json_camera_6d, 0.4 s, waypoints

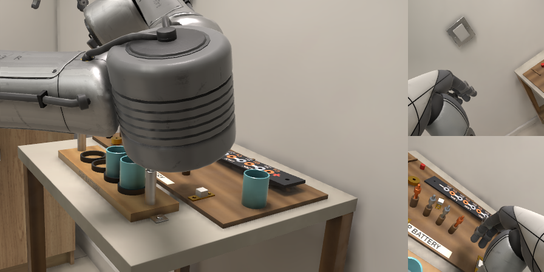R -64 11 811, -7 96 28, 81 -11 57, 55, tips 13 15 134, 26 86 136, 6 86 136, -11 43 71. L -366 -334 1184, -7 96 28, -81 11 -58, 104, tips 9 10 133, 25 -112 135, 6 -113 135, -11 -113 131. Base. Camera 343, 7 -96 -28
{"right": {"position": [-0.064, 0.011, 0.811], "rotation": [-0.578, -0.267, 0.771, 0.813, -0.113, 0.571], "gripper": 0.055, "thumb": [0.013, 0.015, 0.134], "index": [0.026, 0.086, 0.136], "middle": [0.006, 0.086, 0.136], "ring": [-0.011, 0.043, 0.071]}, "left": {"position": [-0.366, -0.334, 1.184], "rotation": [0.587, 0.264, -0.765, -0.807, 0.113, -0.580], "gripper": 0.104, "thumb": [0.009, 0.010, 0.133], "index": [0.025, -0.112, 0.135], "middle": [0.006, -0.113, 0.135], "ring": [-0.011, -0.113, 0.131]}, "base": [0.000, 0.000, 0.000]}

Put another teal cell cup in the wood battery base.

{"right": {"position": [0.089, 0.039, 0.776], "rotation": [-0.578, -0.267, 0.771, 0.813, -0.112, 0.571], "gripper": 0.055, "thumb": [0.013, 0.015, 0.134], "index": [0.026, 0.087, 0.136], "middle": [0.006, 0.085, 0.136], "ring": [-0.011, 0.043, 0.070]}, "left": {"position": [-0.366, -0.334, 1.184], "rotation": [0.587, 0.265, -0.765, -0.807, 0.112, -0.580], "gripper": 0.104, "thumb": [0.009, 0.010, 0.133], "index": [0.025, -0.112, 0.135], "middle": [0.006, -0.113, 0.135], "ring": [-0.011, -0.113, 0.131]}, "base": [0.000, 0.000, 0.000]}
